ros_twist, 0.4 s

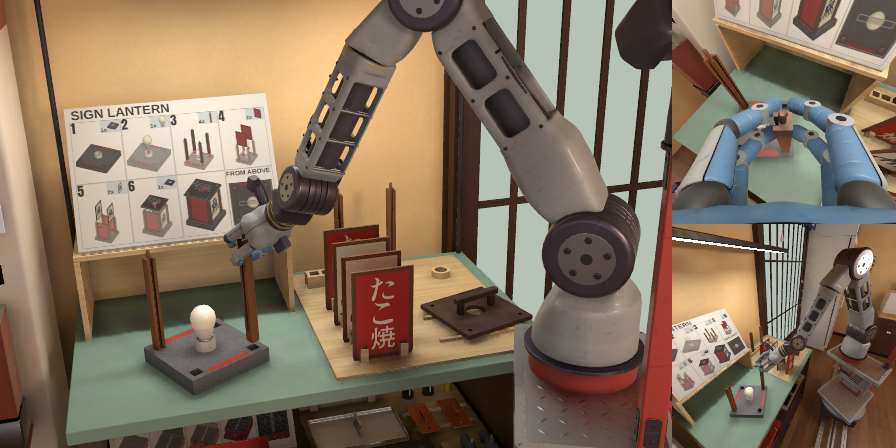R 841 -203 1039, 63 -46 -63, -58 -81 0, 7, tips 18 -11 147, 18 12 147, -18 14 147, -18 -14 147. Base. Camera 371 1147 1621, 20 -91 -36, -98 -20 -3

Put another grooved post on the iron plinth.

twist: {linear: {x: -0.001, y: -0.003, z: -0.009}, angular: {x: 0.01, y: 0.00, z: -0.01}}
gripper: {position: 0.006}
thumb: {thumb_x: 0.000, thumb_y: 0.000, thumb_z: 0.000}
index: {index_x: 0.000, index_y: 0.000, index_z: 0.000}
middle: {middle_x: 0.000, middle_y: -0.007, middle_z: -0.004}
ring: {ring_x: 0.000, ring_y: 0.004, ring_z: -0.003}
cmd_vel: {linear: {x: 0.000, y: 0.000}, angular: {z: 0.000}}
